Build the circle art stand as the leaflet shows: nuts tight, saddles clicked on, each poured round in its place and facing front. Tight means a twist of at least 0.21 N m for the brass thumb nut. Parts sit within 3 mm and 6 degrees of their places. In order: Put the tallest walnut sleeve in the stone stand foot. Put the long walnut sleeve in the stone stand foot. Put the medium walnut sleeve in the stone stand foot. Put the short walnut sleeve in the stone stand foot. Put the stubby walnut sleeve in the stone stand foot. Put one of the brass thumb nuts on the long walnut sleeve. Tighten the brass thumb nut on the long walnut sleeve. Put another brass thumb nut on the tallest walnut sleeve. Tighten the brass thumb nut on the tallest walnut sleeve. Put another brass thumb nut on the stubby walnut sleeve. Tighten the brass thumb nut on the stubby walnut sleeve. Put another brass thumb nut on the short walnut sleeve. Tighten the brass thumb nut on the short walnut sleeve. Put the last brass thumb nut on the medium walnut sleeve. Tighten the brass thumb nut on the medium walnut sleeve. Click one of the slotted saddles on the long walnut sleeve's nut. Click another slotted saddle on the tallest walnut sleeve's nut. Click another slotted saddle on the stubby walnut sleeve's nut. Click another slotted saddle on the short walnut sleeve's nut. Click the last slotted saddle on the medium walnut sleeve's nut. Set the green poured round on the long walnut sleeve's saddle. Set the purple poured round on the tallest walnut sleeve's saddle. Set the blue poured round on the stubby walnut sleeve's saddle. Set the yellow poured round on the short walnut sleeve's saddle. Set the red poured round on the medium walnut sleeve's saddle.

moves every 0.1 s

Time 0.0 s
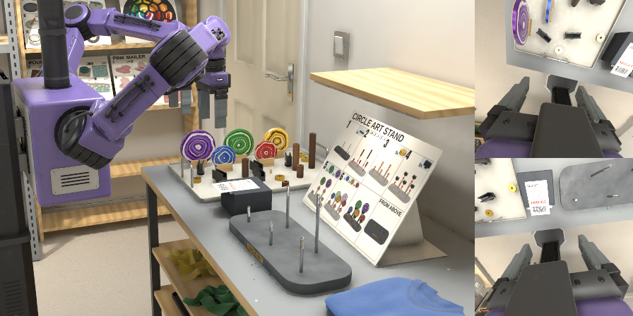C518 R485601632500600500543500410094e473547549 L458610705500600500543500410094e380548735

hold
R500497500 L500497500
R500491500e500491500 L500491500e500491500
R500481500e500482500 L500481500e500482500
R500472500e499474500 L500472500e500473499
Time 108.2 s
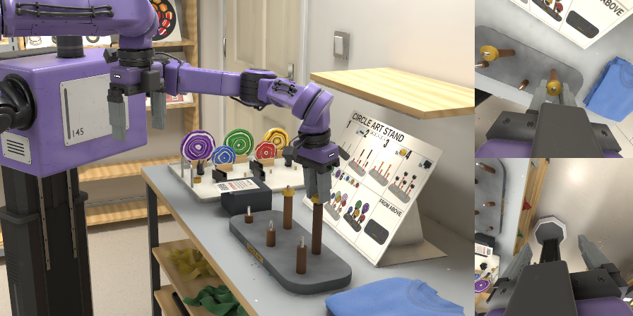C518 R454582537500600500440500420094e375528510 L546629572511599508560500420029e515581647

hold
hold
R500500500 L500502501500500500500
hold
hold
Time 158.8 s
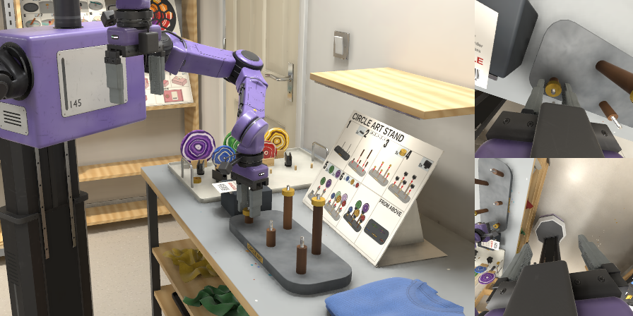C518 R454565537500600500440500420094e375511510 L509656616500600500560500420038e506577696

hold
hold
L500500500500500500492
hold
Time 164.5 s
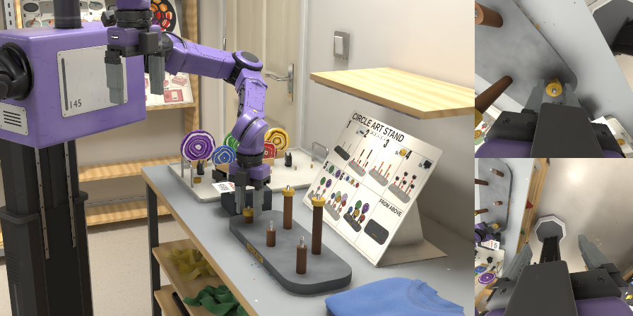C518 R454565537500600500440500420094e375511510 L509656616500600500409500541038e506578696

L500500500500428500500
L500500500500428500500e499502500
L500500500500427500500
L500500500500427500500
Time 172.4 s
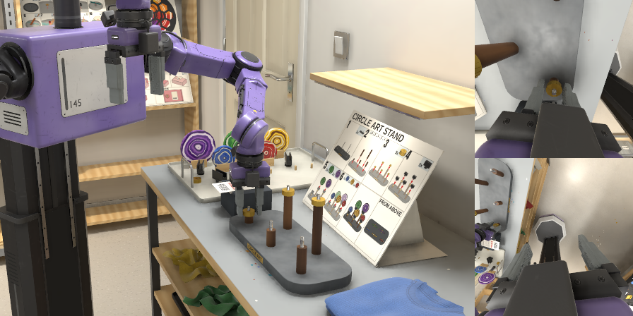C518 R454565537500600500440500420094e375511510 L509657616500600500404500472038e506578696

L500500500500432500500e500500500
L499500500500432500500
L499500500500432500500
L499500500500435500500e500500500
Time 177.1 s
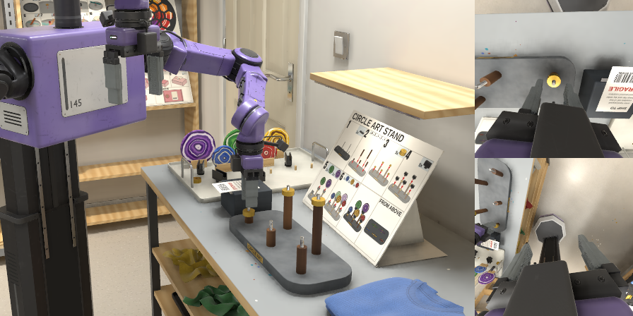C518 R453565537500600500440500420094e374511509 L509646616500600500482500598044e505575697

R488500495 L500422500500491500500
R485500494 L500420500501485500503
R483500493 L500428500501475500500e503478500
R481499491 L499439500501467501503e503483498
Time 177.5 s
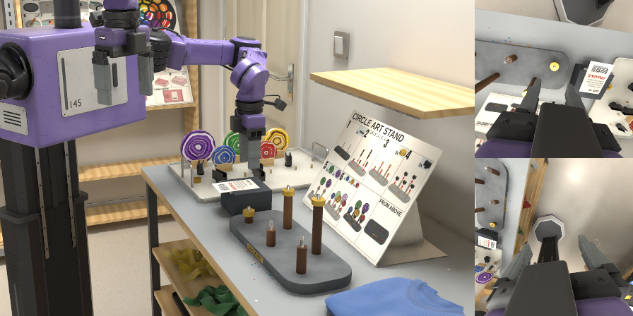C518 R448565535500600500440500420094e369513508 L509621615501600500464500593053e506566699

R479500491 L500459500500461501500e502488497
R478500490 L500475500500459501503e501492499
R477500490 L500489500501458500500
R477500490 L500495500501458500500
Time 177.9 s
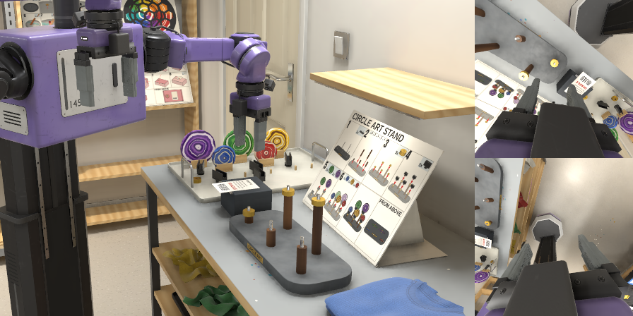C518 R441565531500600500440500420094e362515507 L509612616500600500425500566056e506563699

R476500489e477515494 L500498500501457500500
R476500489e479519492 L500498500500457500503
R476500489e479520493 L500499500500458500500
R477500490e479518495 L500498500500458500500
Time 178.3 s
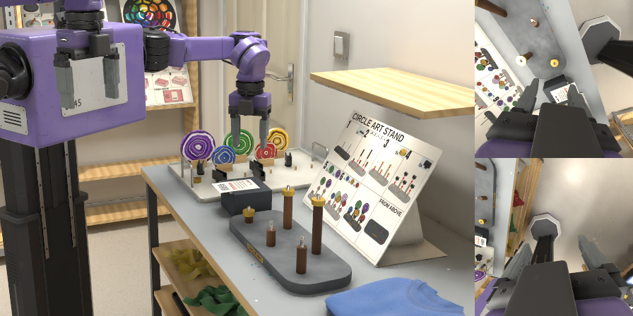C518 R433565528501600500440500420094e354521504 L509612615500600500403500523059e507562699

R478500490e481518495 L499499500500458500500
R479499491e483519495 L500498500500458500500
R481499492e485518495 L500498500500458500500
R483500492 L500499500500458500500
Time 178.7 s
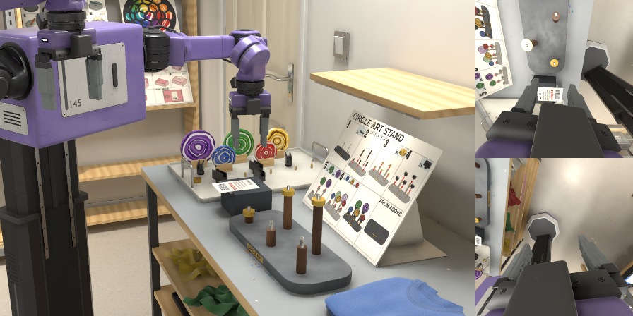C518 R426565525500600500440500420094e347528503 L509611615500600500402500481059e507561699

R486500493 L500498500500459500500
R488500495 L500499500500461500500
R491500496e494510498 L500499500500467500500
R494500497e497509497 L500499500500474500500
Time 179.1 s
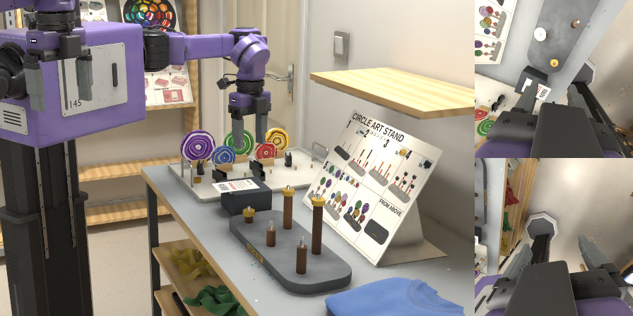C518 R422565523500600500440500420094e344531502 L509611615500600500420500440059e507559699

L500499500500485500500
L500499500500493500500
R499500500
hold
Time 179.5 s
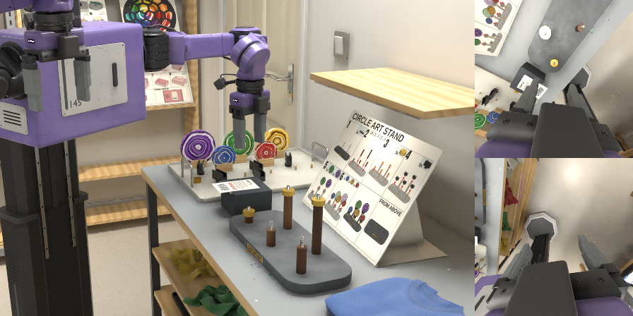C518 R421565523500600500440500420094e344533502 L509611615500600500429500429059e507559699

hold
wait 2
B500500498
B500500497
B500500495
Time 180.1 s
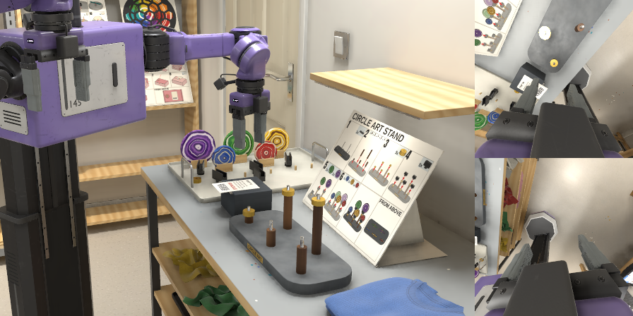C518 R421565523500600500440500420094e343533502 L509611615500600500429500430059e507559699

B500500493
B500500491
B500500490
B500500489
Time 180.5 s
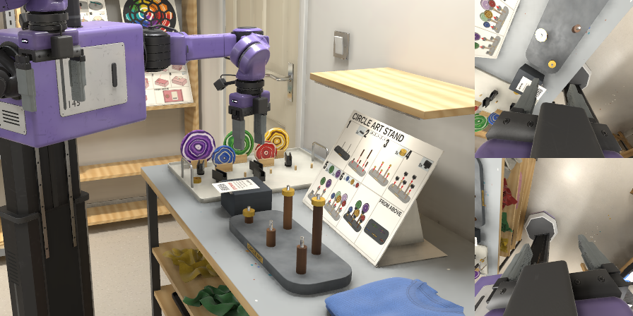C518 R419565522500600500438500422094e340533503 L508611613500600500427500431059e509559696

B500500487
B500500486
B500500485
B500500484
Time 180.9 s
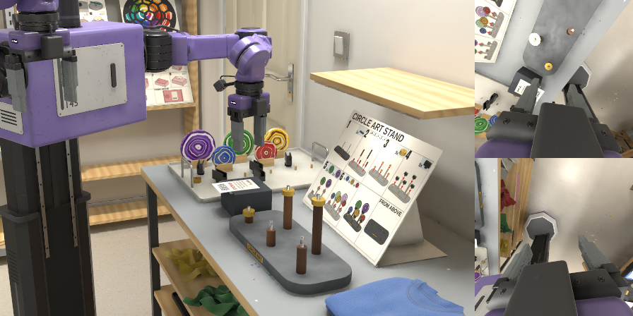C518 R415565521500600500435500424094e336533505 L508611608500600500425500434059e511559692

B500500483
B500500482
B500500482
B500500482
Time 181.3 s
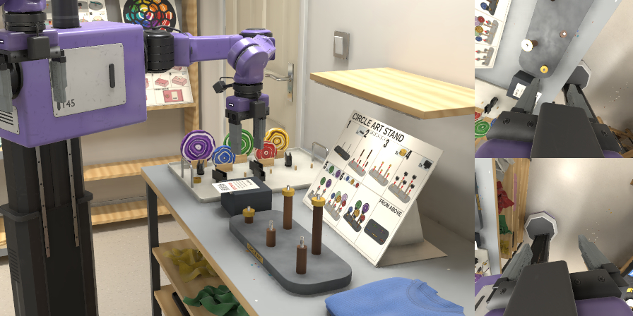C518 R410565520500600500432500427094e330533508 L507611603500600500422500437059e514559686

B500500481
B500500481
B500500481
B500500482
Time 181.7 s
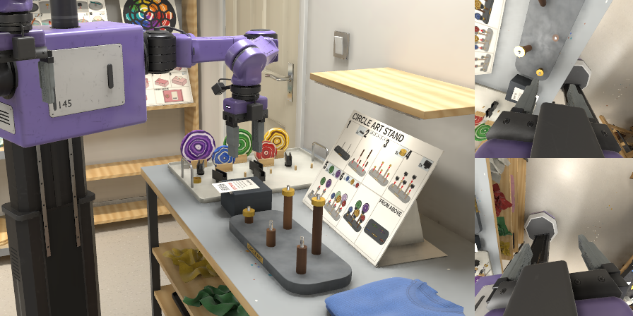C518 R404565519500600500427500431094e324533511 L506611596500600500418500442059e518559679

B500500481
B500500482
B500500483
B500500484
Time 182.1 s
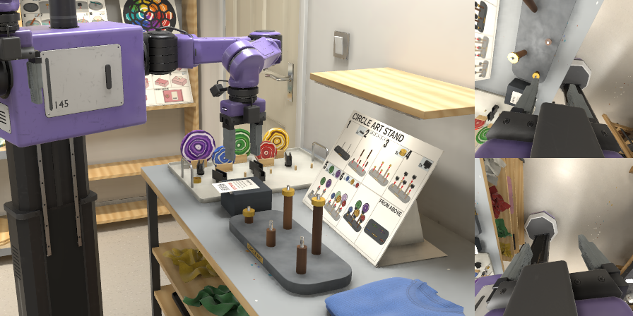C518 R399565519500600500424500435094e318533515 L504611591500600500416500446059e520559673

B500500485
B500500486
B500500487
B500500488
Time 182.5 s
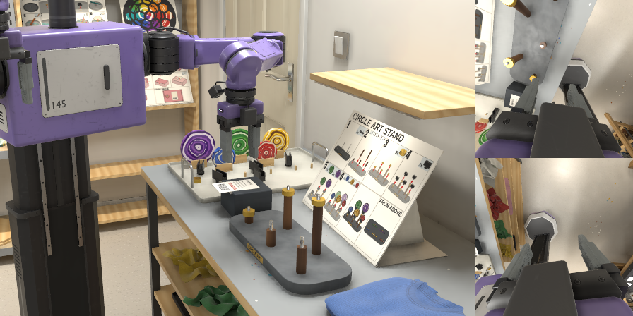C518 R394565519500600500421500438094e314533518 L503611586500600500413500450059e522559668

B500500489
B500500491
B500500493
B500500495
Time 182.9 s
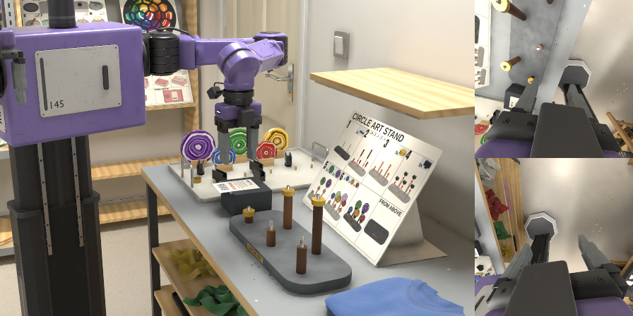C518 R392565519500600500420500440094e311533520 L502611584500600500412500452059e523559664

B500500496
hold
hold
hold
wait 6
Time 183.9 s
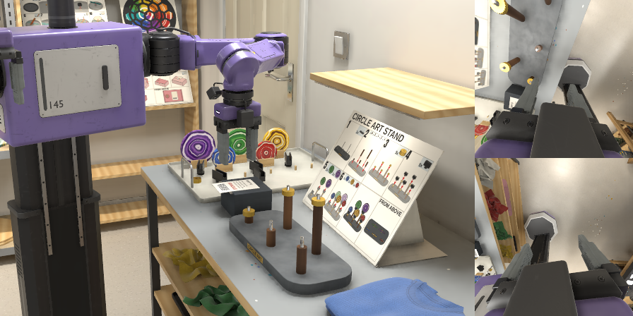C518 R391565519500600500419500441094e310533521 L501611583500600500412500453059e523559663

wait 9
B499500500
B491500500
B477500500
B461500500
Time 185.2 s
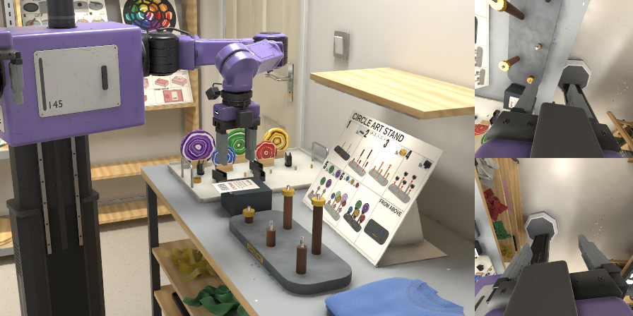C518 R390565520500600501419500441094e308533524 L500611584500600501412500453059e521559666

B449500500
B443500500
B445500500
B453500500
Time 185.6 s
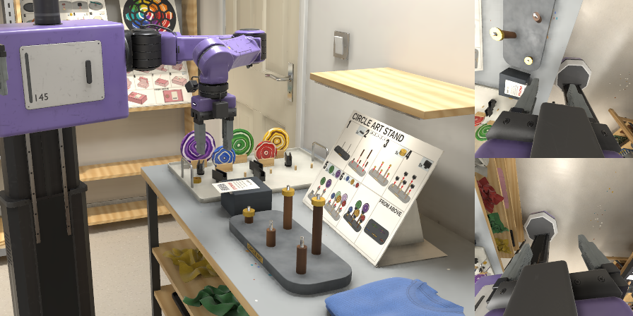C518 R375564540500600500419500441094e295533541 L486610604500600500412500453059e509559683

B467500500
B484500499
B496500491
B501500474
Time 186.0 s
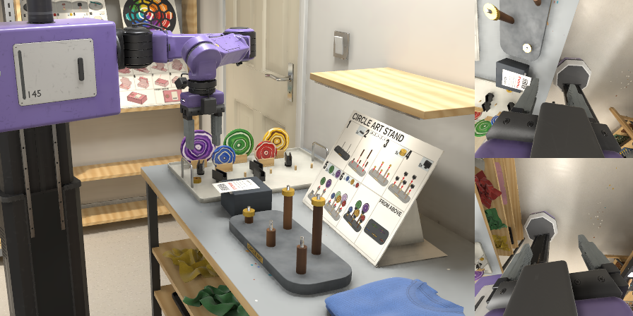C518 R370564547500600500419500441094e289533549 L480610611500600500412500453059e504559690

R501501497 L501501497 B501500454
R497500500 B500500440
L496498500 B500500435
B500500438
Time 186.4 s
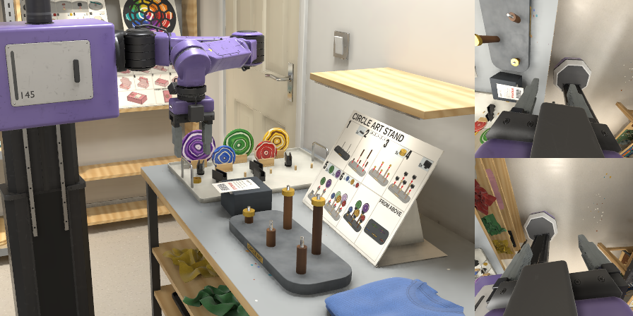C518 R357565547500600500412500452094e275533562 L475611596500600500406500465059e508559670

B500500448
B500500464
B501500483
L501500502 B507500496
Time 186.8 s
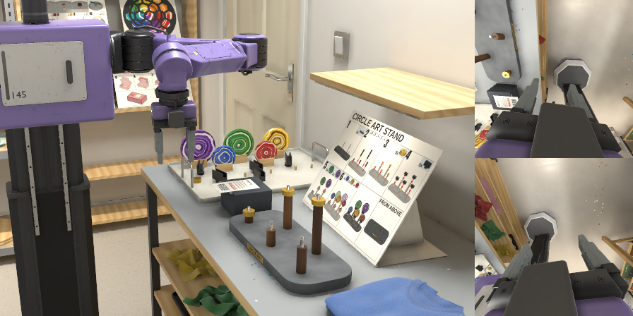C518 R343565550500600500407500464094e266533574 L466611582500600500402500478059e509559654

L501500502 B519500501
R502500498 B534500501
B546500501
B556500501
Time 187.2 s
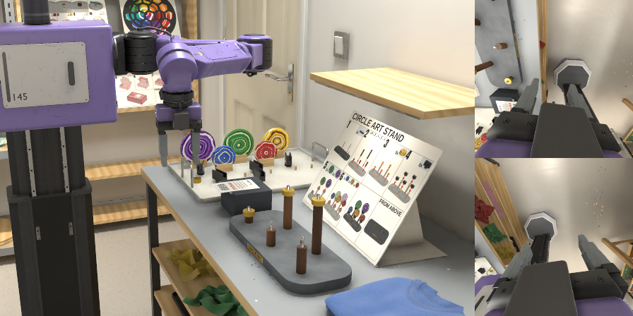C518 R346564543500600499407500464094e270533562 L469610576500600500403500478059e513559644

B563500500
R500500500 B567500500
B566500500
B562500500
